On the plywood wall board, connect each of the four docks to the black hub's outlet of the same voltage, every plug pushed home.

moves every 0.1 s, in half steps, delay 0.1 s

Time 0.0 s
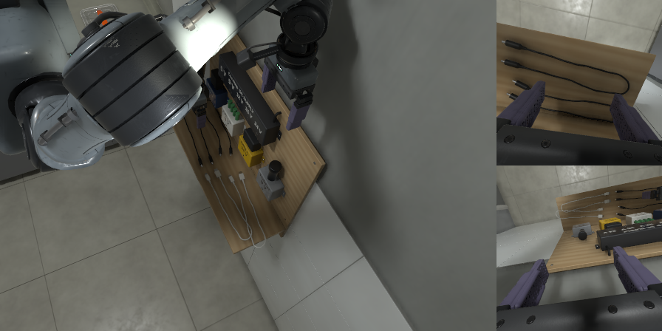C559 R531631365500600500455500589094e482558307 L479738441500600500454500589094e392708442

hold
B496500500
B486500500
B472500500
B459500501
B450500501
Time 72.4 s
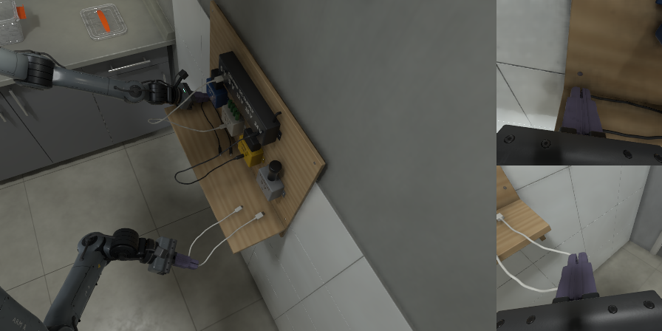C559 R489759317587547489487500401002e420702257 L487757479578547541546500411002e365694436

L485482526
L470484541500496500500
L458490552500492500500
L449494558500490500500
L444494563500488498500e464498514
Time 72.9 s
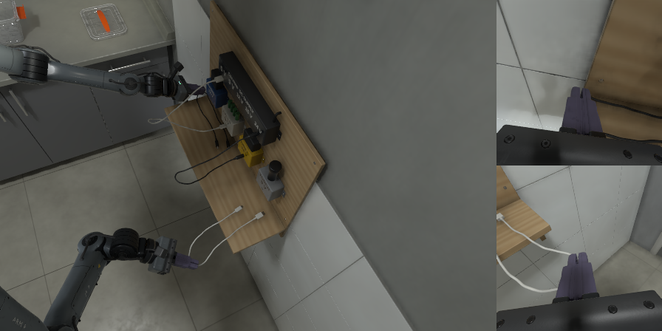C559 R489759317587547489487500401002e420702257 L480754489577547544549500413002e357692441

L441496560500488500500e461498510
L441496549500488500500
L438496534500488500500
L434498518500486500500
L431500503502484500500
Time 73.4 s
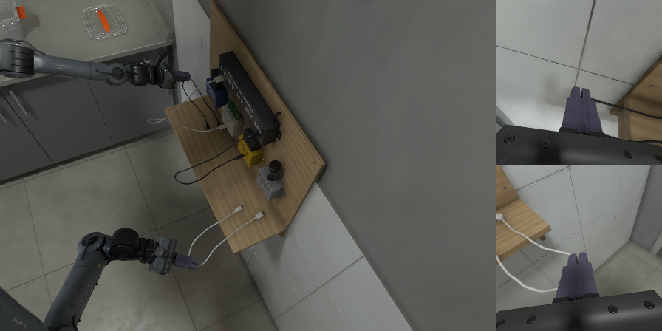C559 R489759317587547489487500401002e420702257 L463753502571547552559500419002e345692444

L432502486500482500500
L429502472500482500500
L426502463500482500500
L426502459500482500500e443508471
L427502456502482500500
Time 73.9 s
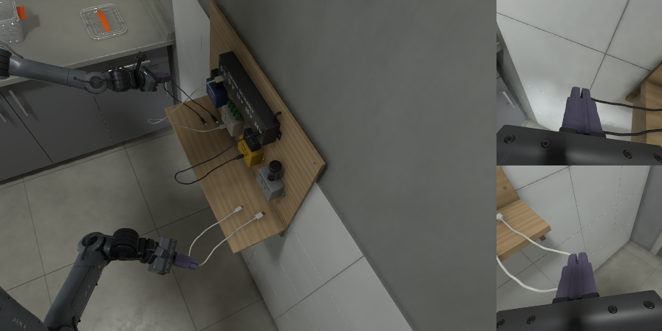C559 R489759317587547489487500401002e420702257 L445753497563547562570500429002e331692441

L427504454502482500500
L429504454500482500500
L435504453500482500500
L444506447500482500500
L458508437500482500500
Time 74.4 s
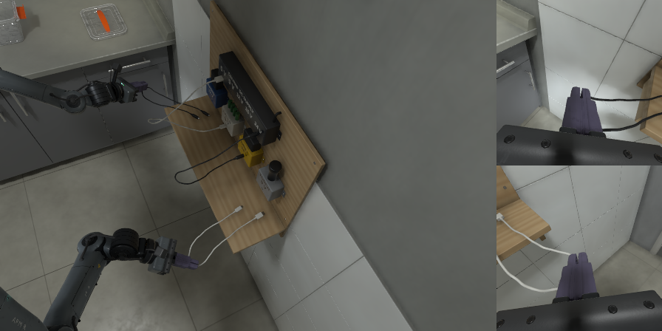C559 R489759317587547489487500401002e420702257 L424754483550547572582499443002e317694431

L469508433502480500500
L479508433502480500500
L488510433500482502500
L497510437500486502500
L503510440500488500500
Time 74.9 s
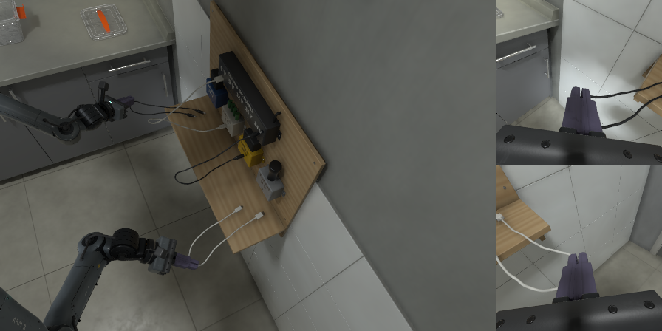C559 R489759317587547489487500401002e420702257 L417756466538547579590500457002e319701419

L506512443500490500500
L509512445500490500500
L511510448502490500500e531518434
L510508453502492500500e526514429
L504506471500494500500e513508454
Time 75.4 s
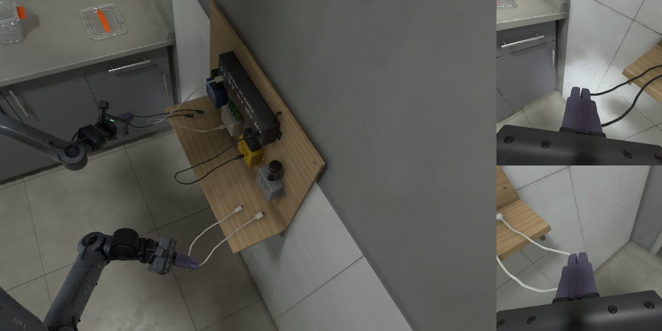C559 R489759317587547489487500401002e420702257 L418759451530547583594500466002e328707403

L500502492
hold
hold
hold
hold
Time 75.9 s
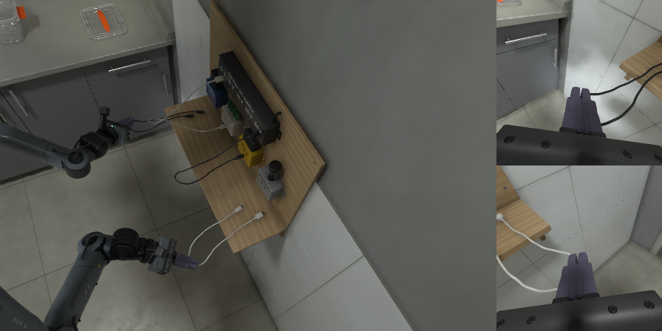C559 R489759317587547489487500401002e420702257 L419760447528547584595500469002e330708397

R500500500500500500520 L500500500500502500517
hold
hold
hold
hold
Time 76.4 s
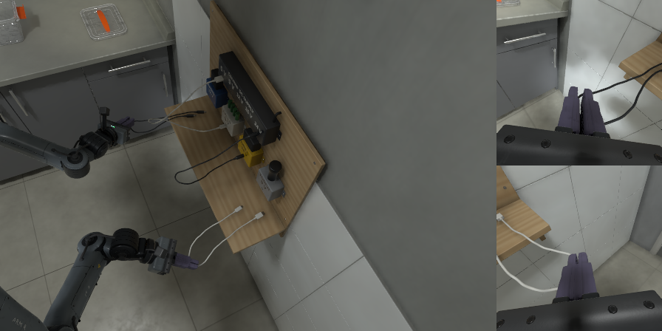C559 R489759317587547489487500401002e420702257 L419760447529547584595500468015e330708397

hold
hold
hold
R500490500e491500498 L500490500
R500470502e478502494 L500470500e492498481
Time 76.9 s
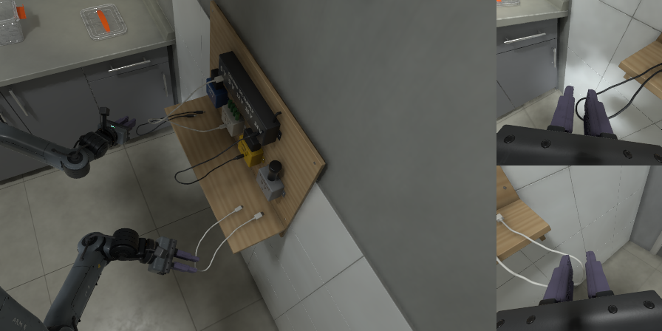C559 R489759317587547489487500401022e420702257 L419760447529547584595500468019e330708397

R501460506500498500500e472504492 L502460502500502500500e487498478
R504464507500494500500e476502491 L507462503500506500500
R511474522500486500500 L520472506500514500500
R521484540500476498500 L533486509500526500500
R528492553500470498500 L543494509500534500500e472486569
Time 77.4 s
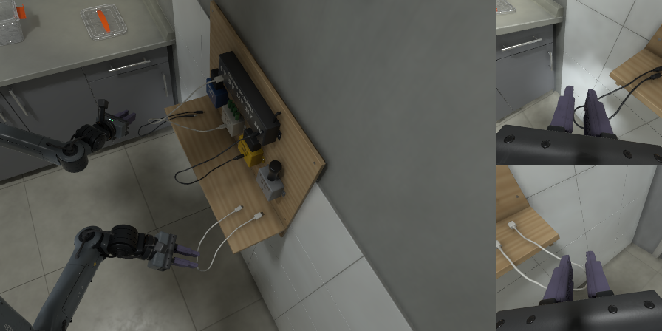C559 R491751320588547496495500400022e417702253 L422751448535547581592500460019e325706399

R527496558500466500500 L543498509500536500500e472482578
R525496560500464502500 L545498511500538500500
R525496560500464500500 L547498508500538500500
R525498560502464500500 L544496507500538498500
R525498560502462502500 L542496507500538498500
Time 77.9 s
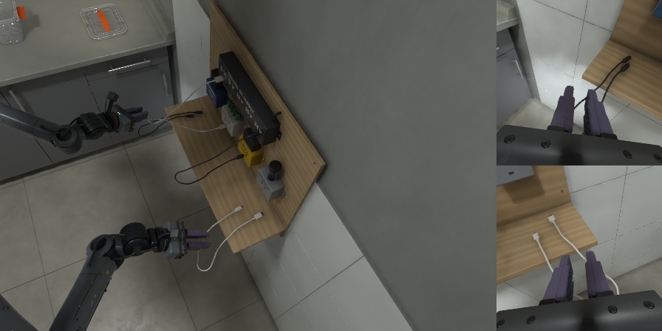C559 R498749335586547521524499403022e426698249 L433750450558547567575500434019e320702415

R525496558500464500500 L542498507498538500500
R524496556500464500500 L544496507498538500500
R519498551500468502500 L543496509500538500500
R514498538500476502500 L542498505500540500500
R509500523500484500500 L540498506500538500500
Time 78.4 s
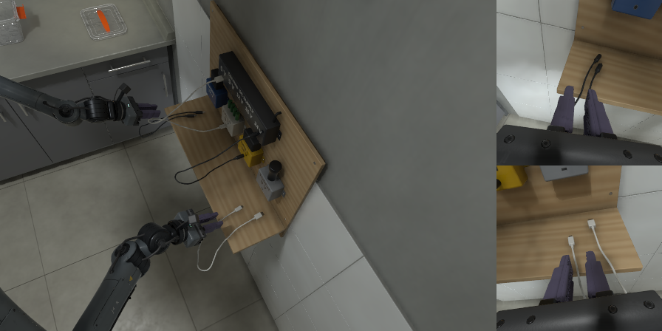C559 R504749350575547547553500415022e437692246 L445749452577547542548500412019e318694433

R504500509 L539496508498536500500
L534496505498534500500
L526498505498526500500
L515500503498516500500
hold
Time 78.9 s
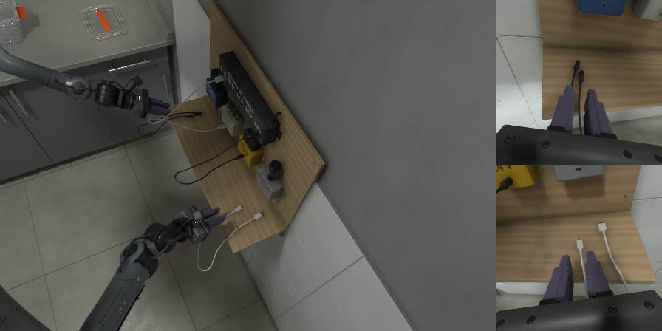C559 R505748354571547552559500419022e439691246 L455748453587547516518500402019e323687445

hold
L500500498
hold
hold
hold
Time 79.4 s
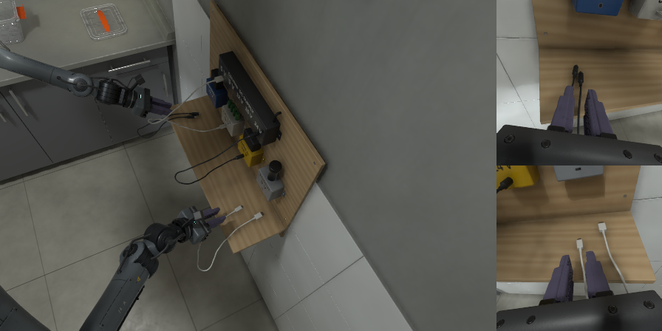C559 R505748353571547552559500419022e439691246 L455748453587547513516500401019e324687446

hold
hold
hold
hold
hold
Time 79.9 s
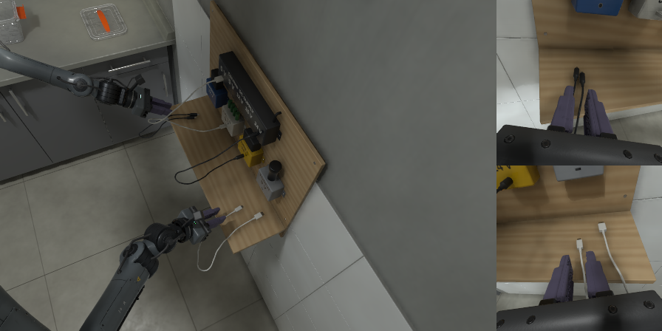C559 R505748353571547552559500419022e439691246 L455748453587547513516500401019e324687446

hold
hold
hold
hold
hold
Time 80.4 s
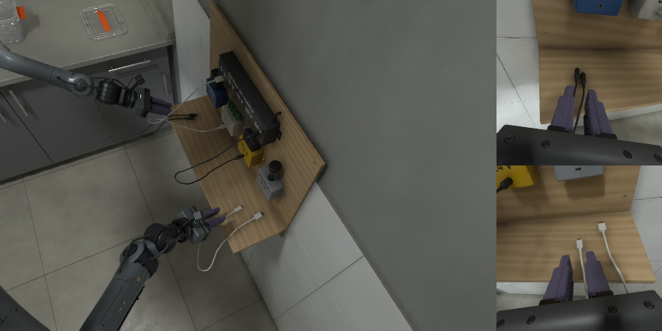C559 R505748353571547552559500419022e439691246 L455748453587547513516499401019e324687446

hold
hold
hold
R517508513 L523510495502496498500
R534516525 L545518488502492498500
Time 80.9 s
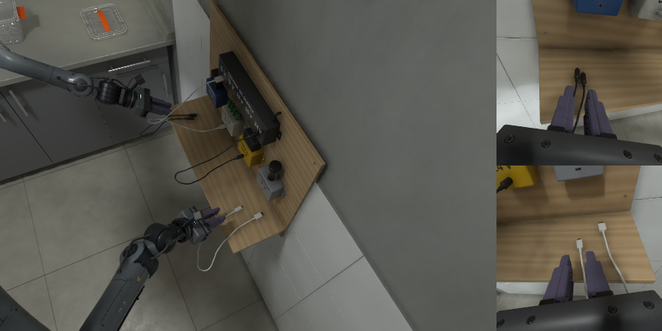C559 R505748353571547552559500419022e439691246 L455748453587547513516499401019e324687446

R546516531 L552520487500490500500
R544518532500500502500 L545520490500492500500
R535518527 L530522496
R527516521 L516522501500498500500
R517516515 L511518504
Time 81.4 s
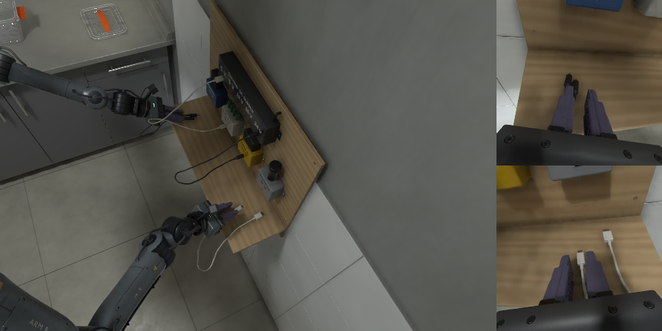C559 R516753361571547552559500419022e442693257 L467754451586546519522500402019e335694439

R510514510 L511514506
R508514507 L514506509
R507514505 L514502509
R505510503 L514500507
L514502507
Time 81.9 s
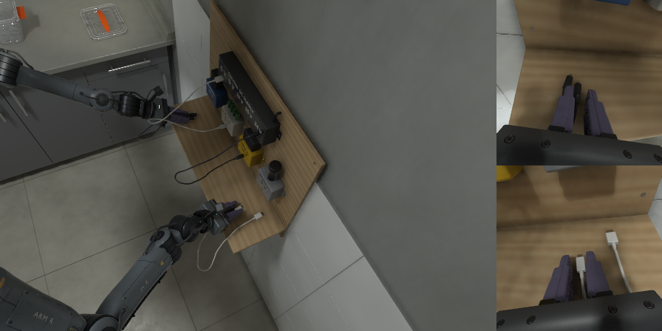C559 R519757364571547552559500419022e443694262 L470757452586546520522500403019e340696438

L515502505
L515502505
hold
hold
hold
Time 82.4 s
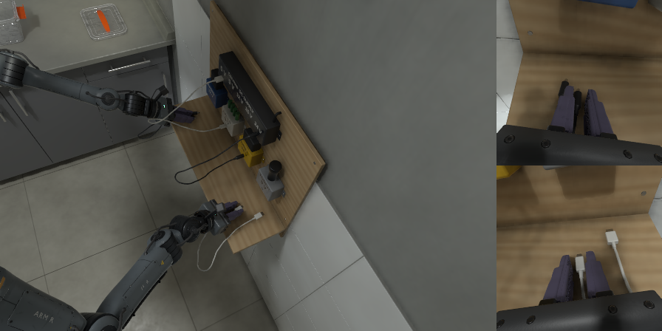C559 R520758364571547552559500419022e443695262 L474757454586546520522500403019e344696438

L500500500
hold
hold
hold
hold
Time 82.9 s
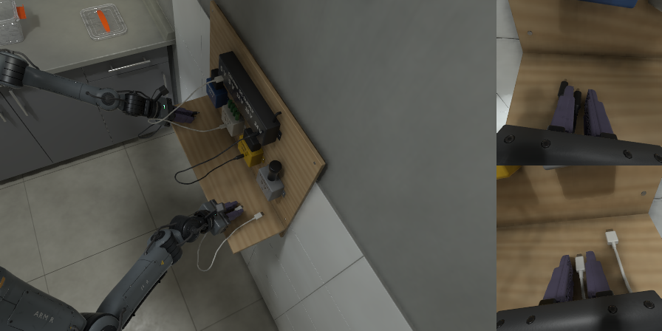C559 R520758364571547552559500419022e443695262 L474757454586547520522500403019e344696438

R500500502500500500478 L500500500500500500481
hold
hold
hold
hold
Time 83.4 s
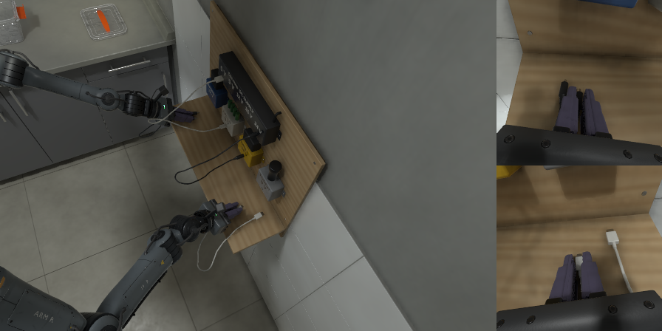C559 R519758364571547552559500419012e443695263 L474757454586547520522500403011e344696438

hold
R500498498 L498498500
R494488493 L491486498
R488474490 L483472496
R483460489500504500500 L480460494500494500500e470496502
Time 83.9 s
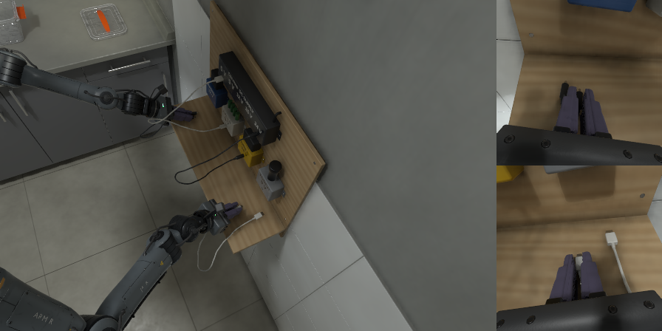C559 R519756363571547552559500419012e443694261 L473755453586547520522500403011e342695438

R484450491500506500500 L484450493500490500500e471500496
R492436493500510500500 L496436489500484500500
R503424497500512500500 L508426488500480500500
R523426503500512500500 L531426491500480500500
R541434508500514500500 L545436492500480500500
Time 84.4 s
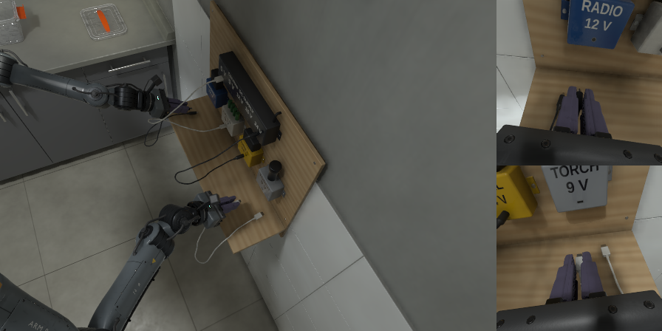C559 R517739361575548546552500415012e444692255 L471739451583547531535500406011e337695438

R539446510500512500500 L546450494502484500500
R528462508500508500500 L532466497502488500500
R513484503 L514484499
R504496501
R500500500 L500500500
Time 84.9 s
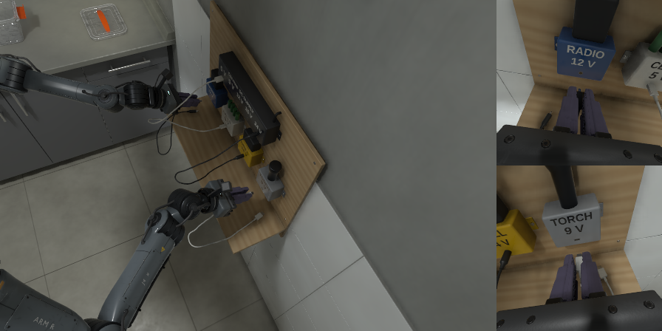C559 R524729363578548540546500411012e448690259 L480729450579547540545500411011e347698434

hold
hold
hold
hold
hold
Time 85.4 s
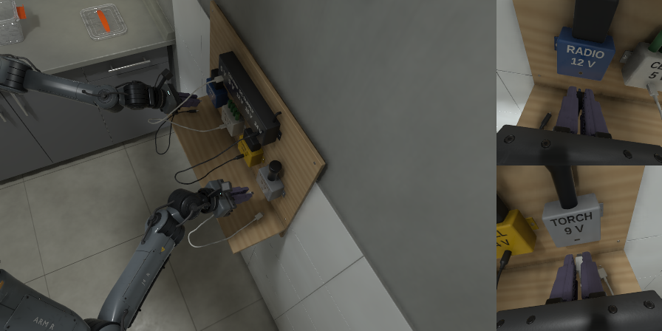C559 R524729363578548540546500411012e448690259 L480729450579546540545500411011e347698434

hold
R517500511502500498500
R533498520
R531498520
R523498511
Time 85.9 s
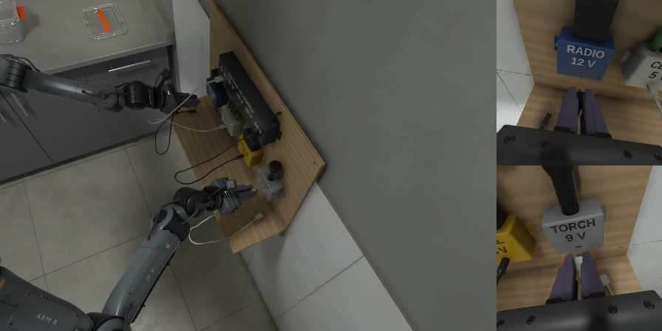C559 R530728366579546541546500411012e449690263 L480729450579546540545500411011e347698434

R516500507
R514498507
R514494507
R516492507
R521490510
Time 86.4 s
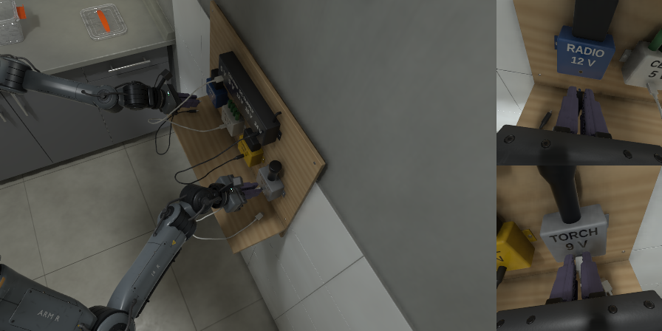C559 R532729367578548540546500411012e450690265 L479729449579547540545500411011e347698434

R523488511
R523486511
hold
hold
hold
R511490506
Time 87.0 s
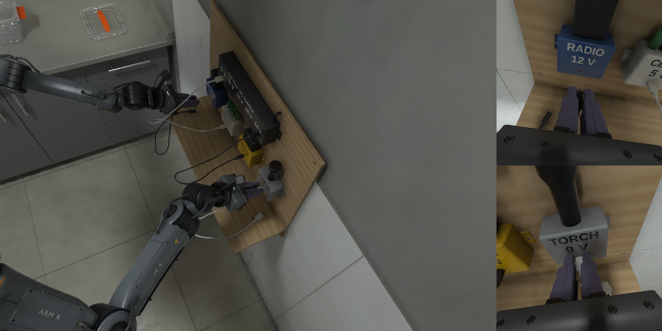C559 R533728368578549540546500411012e451690266 L479729449579547540545500411011e347698434

R507492503
R500496500
R496498499
R495498497
hold
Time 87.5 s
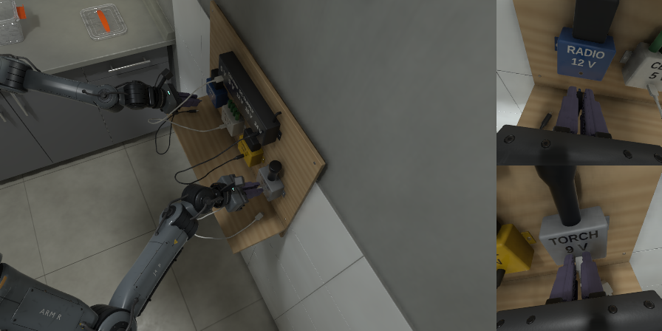C559 R533729368578547541546500411012e451690265 L480729450579546540545500411011e347698434

hold
R496498499500500498512
L500500498
hold
hold
R495498497
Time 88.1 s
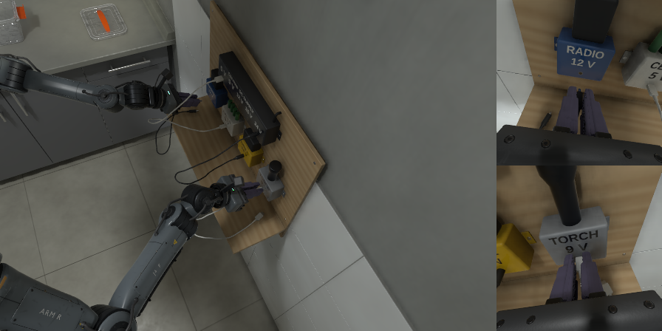C559 R533729368579546541546500411012e451690265 L480729450579546540545500411011e347698434

hold
hold
hold
L517500511499496496500
L532500518501492494500
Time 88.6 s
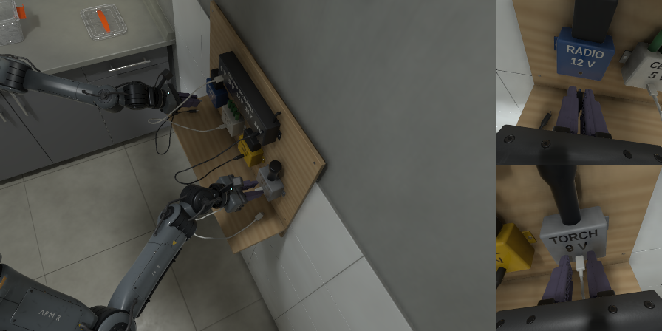C559 R532728367579546541546500411024e451690265 L480729450579546540545500411011e347698434

L534500515
L525500511502496498500
L514500509
L511500506
L511498506
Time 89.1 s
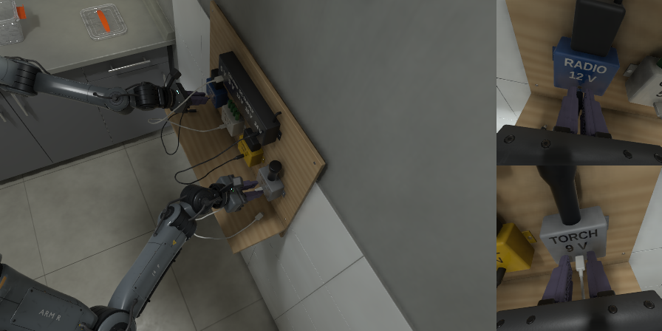C559 R532728367579546541546500411024e451690265 L487729453579543544549499413011e354698432

L514498507
L516496509
L518494508
L521490512
L523488513
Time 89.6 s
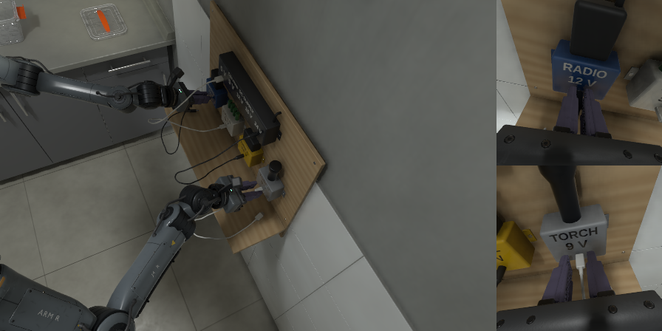C559 R531729367579546541546500411024e451690265 L489729454578545544549500413011e357698433

L523488513
hold
hold
L511490506e503502493
L507494503e496504493
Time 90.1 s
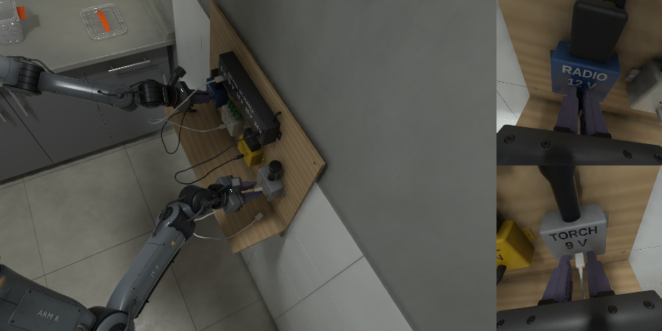C559 R531729367579546541546500411024e451690265 L489729455578546544549500413011e358697433

L502496500
L497498497
hold
L497498497
hold
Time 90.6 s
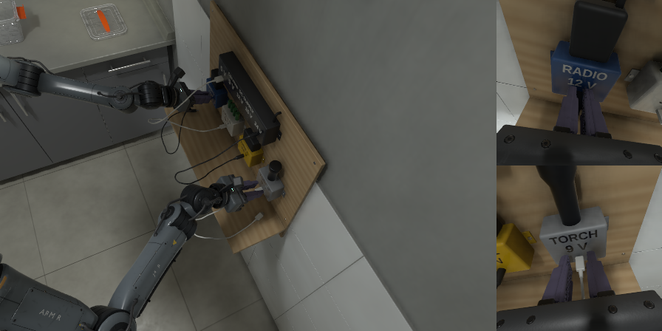C559 R532728367579546541546500411024e451690265 L489729455578544544549500413011e357698432

hold
R500500500500500500505 L497498497500500500512
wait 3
L495500497
hold
R491492496 L493492497
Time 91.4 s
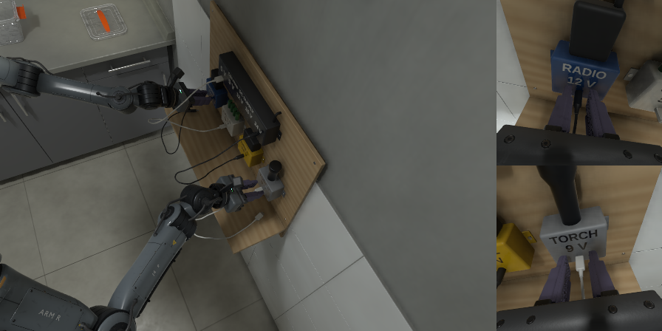C559 R532728367579546541546500411029e451690265 L489729454578544544549499413023e356698432

R479476490 L479476490
R465464481 L464466483
R453456473 L452458478
R458466466500494500500 L437466485500506500500
R472486457500482500500 L422488498498518502500e405478533
